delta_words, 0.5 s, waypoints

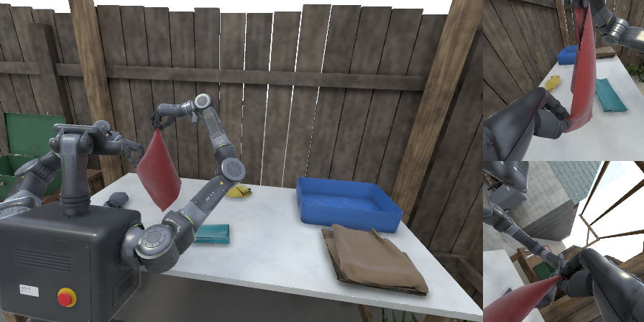R -341 204 908, -60 77 22, -79 -54 -29, 0, tips 15 41 125, 21 52 126, 5 50 126, -12 47 121, -28 49 109. L -470 396 962, 28 89 -35, -91 12 -40, 0, tips 16 -38 125, 19 -55 127, 4 -52 126, -13 -47 121, -28 -49 109. Base. Camera 641, 1 35 94, 100 -4 0

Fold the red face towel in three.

R left 16 up 9 near 3 tipaway 3 ccw 2 tipleft 1 open 1t506538479i497477489m500489494r500500500l500500500 L right 1 down 12 away 3 tipnear 3 ccw 2 tipleft 1 close 1t503471486i501521491m501510495r500500501l500500500 B500500500
